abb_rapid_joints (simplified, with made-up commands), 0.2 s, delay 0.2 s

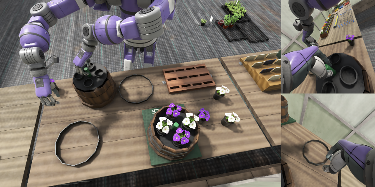R joints 90 52 -79 82 78 -50 8, 598 -246 218, 2 3 -100, 92 39 3, 27, tips 15 26 124, 21 68 125, 4 67 125, -13 68 122. L joints 115 0 -108 103 59 -61 83, 396 -177 228, -1 0 -100, -84 55 1, 14, tips 15 -31 124, 22 -58 126, 4 -62 125, -12 -53 122. Torso joints 511. Base. Camera 822 268 838, -49 -15 -86, -25 97 -3
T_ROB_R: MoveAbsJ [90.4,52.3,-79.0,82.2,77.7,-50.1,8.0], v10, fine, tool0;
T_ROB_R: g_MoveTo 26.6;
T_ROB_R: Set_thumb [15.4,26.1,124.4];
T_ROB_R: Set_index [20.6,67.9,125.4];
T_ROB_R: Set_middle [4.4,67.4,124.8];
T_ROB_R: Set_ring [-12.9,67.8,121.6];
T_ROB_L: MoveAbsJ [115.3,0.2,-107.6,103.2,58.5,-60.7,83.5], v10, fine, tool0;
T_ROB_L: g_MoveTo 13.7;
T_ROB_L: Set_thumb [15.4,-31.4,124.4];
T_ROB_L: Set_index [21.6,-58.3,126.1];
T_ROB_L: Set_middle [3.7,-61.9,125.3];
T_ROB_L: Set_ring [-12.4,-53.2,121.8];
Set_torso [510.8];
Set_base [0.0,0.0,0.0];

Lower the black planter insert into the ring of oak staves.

T_ROB_R: g_MoveTo 26.8;
T_ROB_R: Set_thumb [15.5,25.7,124.6];
T_ROB_R: Set_index [20.5,68.2,125.2];
T_ROB_R: Set_middle [4.4,67.6,124.8];
T_ROB_R: Set_ring [-12.9,67.9,121.6];
T_ROB_L: MoveAbsJ [114.9,0.2,-108.1,103.2,57.4,-60.3,83.3], v20, fine, tool0;
T_ROB_L: g_MoveTo 0.6;
T_ROB_L: Set_thumb [16.1,-42.6,121.0];
T_ROB_L: Set_index [20.7,-50.1,123.3];
T_ROB_L: Set_middle [4.0,-58.4,123.8];
T_ROB_L: Set_ring [-12.4,-53.1,121.8];
Set_base [-0.2,0.0,0.0];
